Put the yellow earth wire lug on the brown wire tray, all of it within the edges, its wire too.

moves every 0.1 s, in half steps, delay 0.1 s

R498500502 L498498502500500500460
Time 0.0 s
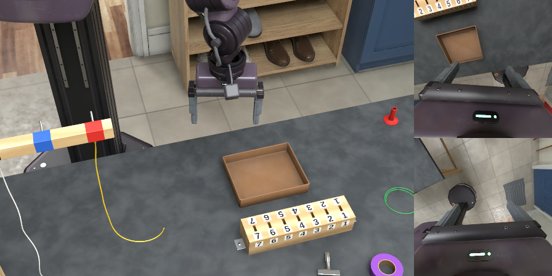C547 R293620455500600500400500501110e353582501 L507702451500600500400500501110e522614522

L494494499500500500460e491486493
L485486493498500500460e483472490
L468472485496500500500e477466486
L451454474494500501460
L440442463492498499460
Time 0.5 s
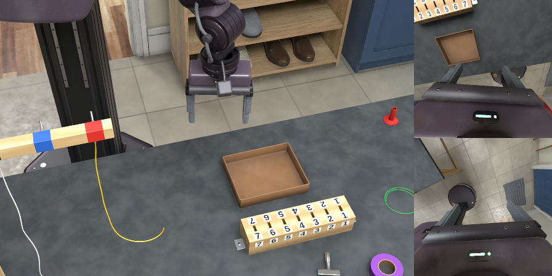C547 R294621455499600500400499501110e353582501 L501697447500600498400500501078e518607520

L432436458490498499460
L429434454488498501462
L429432452484496501500
L429432450480496500500e476482478
L429432448476496500500
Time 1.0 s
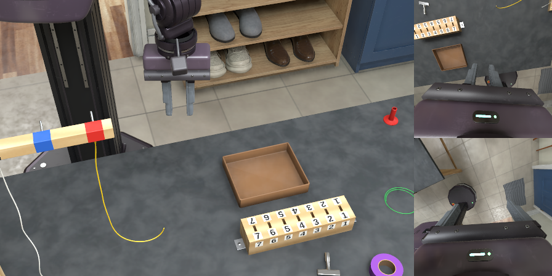C547 R293621455500600500400500501110e353582501 L481679434501599484400500498026e510599514

L433434446472496501500
L435436446468496499500e478484484
L441440447466494499500e488498481
L449446451464494499500e496506480
L458454456464494497500e497504486
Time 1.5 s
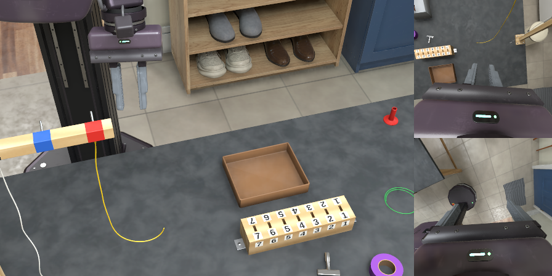C547 R293621455500600500400500501110e353582501 L465662418503590456400500493026e506597510

L466462463462494498500e499506486
L473470466462494498500e503510486
L479474470464494497500e501508486
L483478473463494495500e502514482
L488480477463494495500e500512480
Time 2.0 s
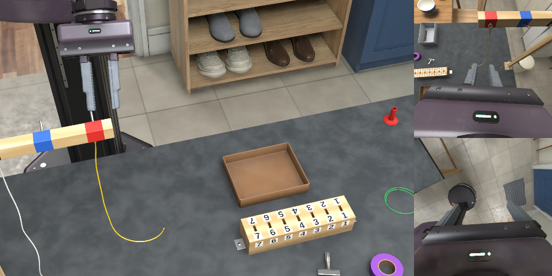C547 R293621455500600500400500501110e353582501 L457654408510568428401500487026e506599507

L492486479463494495500e500512478
L494488480461494494500e500516474
L497490484463494493500e497520468
L497490486463494493500e500534458
L499492488463494493500e511568441
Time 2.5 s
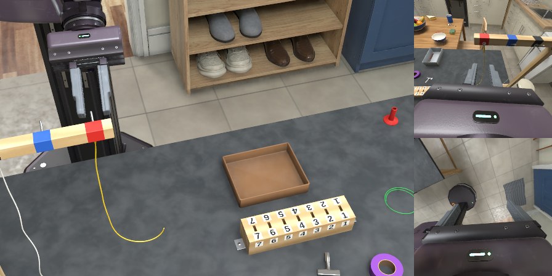C547 R293621455500600500400500501110e353582501 L456651403518539410402500481026e507604499

L499494488465494493500e518600430
L503496490465492491500e514612432
L507496491463492491500e505598449
L506496495469494493500e500552474
L502496502481498494500
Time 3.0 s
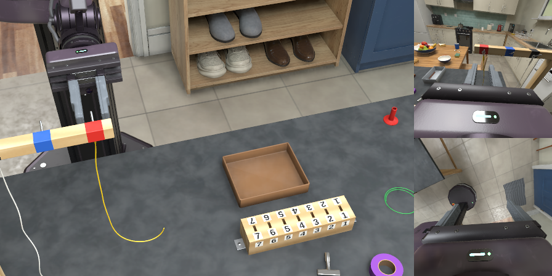C547 R293621454500600500400500501110e353582501 L457650399525508403403500475026e510627486

L498496504490500497500
hold
hold
hold
hold
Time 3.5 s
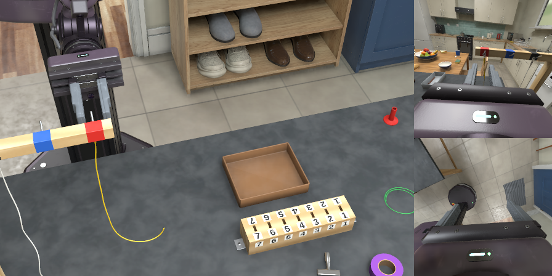C547 R293621455500600500400500501110e353582501 L457650399525503403403500475026e510628486

L496498504
L497496506
hold
L497498506
hold
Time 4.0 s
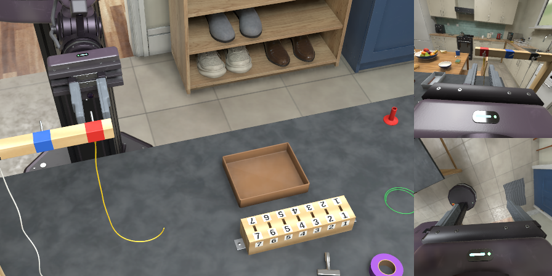C547 R293621455500600500400500501110e353582501 L457649400525503403403500475026e510628486

hold
L500504498502504498500
L499504494500510498500e537476557
L501496494498514500500e539466569
L501494492498518500500e524454566
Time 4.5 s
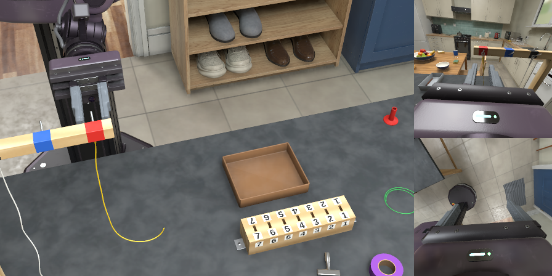C547 R293621455500600500400500501110e353582501 L457650398519503402402501481026e516624495

L503494488496518500500
L503494488496518500500
L502494484498518500500
L504496478498516500500
L504498476498512498500
